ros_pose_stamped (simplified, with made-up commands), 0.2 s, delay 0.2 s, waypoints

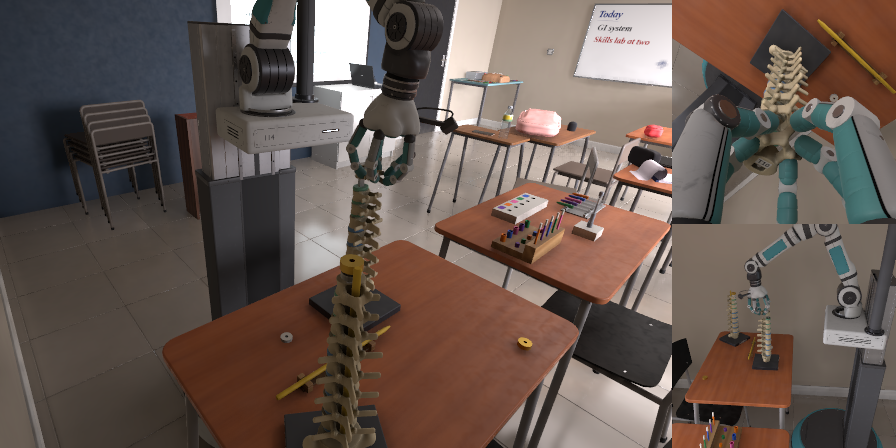R 515 2 331, -15 -2 -99, -18 -98 5, 30, tips 0 -21 143, 21 -7 143, 10 14 142, -14 27 145, -26 -13 145. Base. Camera 1040 -484 574, -72 54 -44, 58 81 5
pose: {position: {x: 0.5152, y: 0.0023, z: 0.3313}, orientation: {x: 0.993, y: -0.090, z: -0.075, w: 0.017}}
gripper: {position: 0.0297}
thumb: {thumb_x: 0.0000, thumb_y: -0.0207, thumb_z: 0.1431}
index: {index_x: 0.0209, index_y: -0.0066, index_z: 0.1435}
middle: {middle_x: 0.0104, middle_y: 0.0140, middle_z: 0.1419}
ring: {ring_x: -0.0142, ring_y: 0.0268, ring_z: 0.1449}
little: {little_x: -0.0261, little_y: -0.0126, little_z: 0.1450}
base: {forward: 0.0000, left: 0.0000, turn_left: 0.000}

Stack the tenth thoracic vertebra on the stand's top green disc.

pose: {position: {x: 0.5167, y: 0.0022, z: 0.3127}, orientation: {x: 0.993, y: -0.092, z: -0.079, w: 0.014}}
gripper: {position: 0.0308}
thumb: {thumb_x: 0.0000, thumb_y: -0.0267, thumb_z: 0.1446}
index: {index_x: 0.0234, index_y: -0.0076, index_z: 0.1435}
middle: {middle_x: 0.0144, middle_y: 0.0195, middle_z: 0.1439}
ring: {ring_x: -0.0152, ring_y: 0.0228, ring_z: 0.1438}
little: {little_x: -0.0251, little_y: -0.0086, little_z: 0.1440}
base: {forward: 0.0004, left: 0.0001, turn_left: 0.000}
